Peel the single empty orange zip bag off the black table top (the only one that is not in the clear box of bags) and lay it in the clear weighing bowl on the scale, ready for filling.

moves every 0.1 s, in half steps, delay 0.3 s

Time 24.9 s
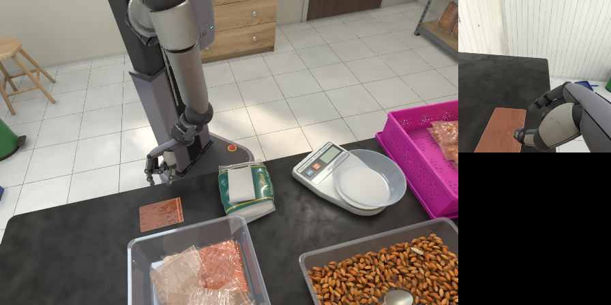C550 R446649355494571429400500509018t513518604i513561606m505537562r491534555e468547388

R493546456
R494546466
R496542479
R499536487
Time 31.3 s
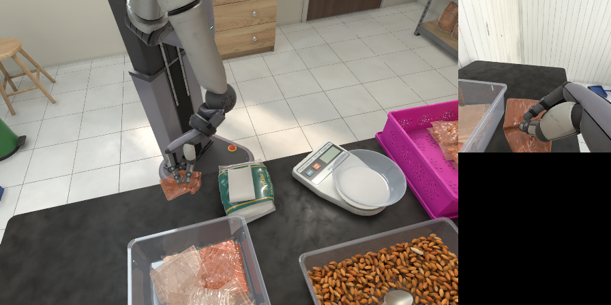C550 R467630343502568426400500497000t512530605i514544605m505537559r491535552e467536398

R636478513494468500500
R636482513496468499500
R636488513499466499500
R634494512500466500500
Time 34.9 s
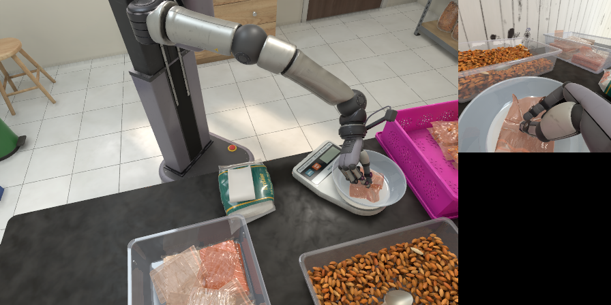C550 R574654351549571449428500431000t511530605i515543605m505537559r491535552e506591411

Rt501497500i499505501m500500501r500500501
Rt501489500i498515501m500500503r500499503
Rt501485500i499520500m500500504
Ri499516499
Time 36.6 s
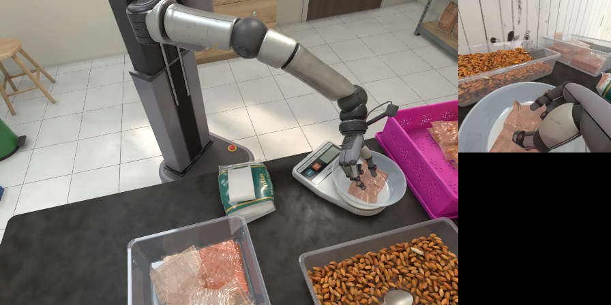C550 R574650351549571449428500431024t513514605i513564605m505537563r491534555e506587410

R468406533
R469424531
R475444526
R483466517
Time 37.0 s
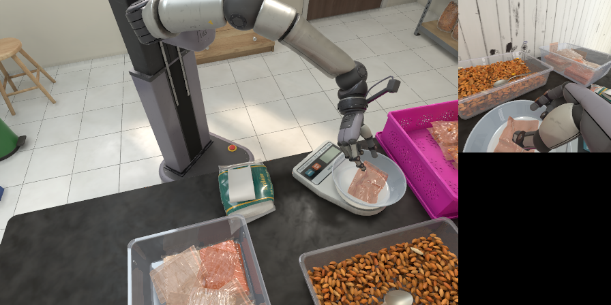C550 R570634355549570449428500431024t513514605i513564605m505537563r491534555e504569410

hold
hold
hold
hold
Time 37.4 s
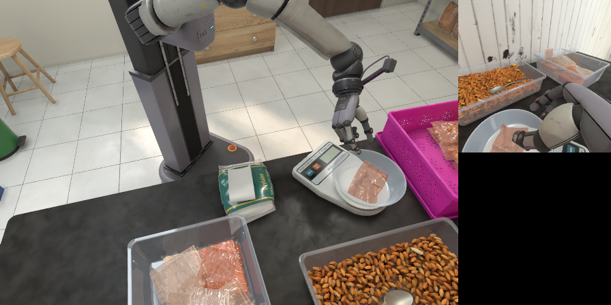C550 R566626359549571449428500431024t513514605i513564605m505537563r491534555e500558411

hold
hold
hold
hold
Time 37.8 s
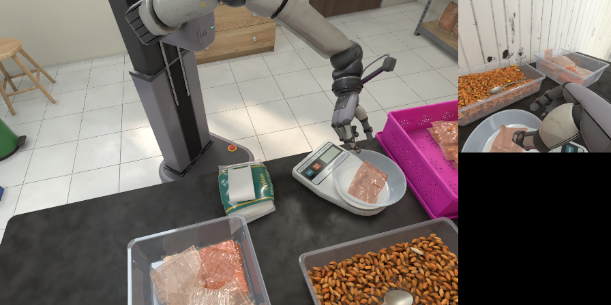C550 R566626359549571449428500431024t513514605i513564605m505537563r491534555e500557411

hold
hold
hold
hold
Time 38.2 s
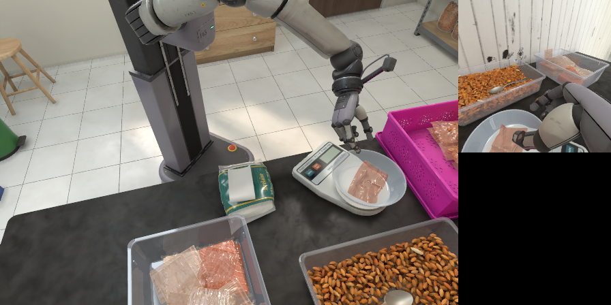C550 R566626359549571449428500431024t513514605i513564605m505537563r491534555e500557411

done
